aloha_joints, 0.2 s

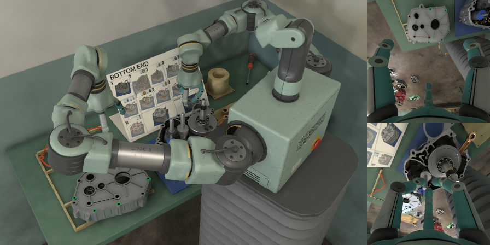R joints 91 33 -96 114 -124 102 57, 441 -121 260, 0 0 -100, -99 13 0, 18, tips 0 -17 147, 14 8 147, -15 9 146. L joints 110 50 -96 107 -114 117 -72, 465 260 402, 0 0 -100, 0 -100 0, 142, tips 0 82 147, 71 -41 147, -71 -41 147. Torso joints 465. Base. Camera -295 785 1295, 46 -54 -70, -76 -65 0
[1.917, 0.869, -1.671, 1.866, -1.998, 2.038, -1.255, 1.00, 0.000, 0.082, 0.147, 0.071, -0.041, 0.147, -0.071, -0.041, 0.147, 1.585, 0.579, -1.669, 1.994, -2.159, 1.783, 0.991, 0.12, 0.000, -0.017, 0.147, 0.014, 0.008, 0.147, -0.015, 0.009, 0.146, 0.465, 0.000, 0.000, 0.000]

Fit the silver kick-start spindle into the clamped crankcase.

[1.917, 0.868, -1.672, 1.866, -1.998, 2.038, -1.255, 1.00, 0.000, 0.082, 0.147, 0.071, -0.041, 0.147, -0.071, -0.041, 0.147, 1.624, 0.766, -1.697, 2.026, -2.132, 1.774, 0.836, 0.13, 0.000, -0.017, 0.147, 0.015, 0.008, 0.147, -0.015, 0.009, 0.146, 0.465, 0.000, 0.000, 0.000]
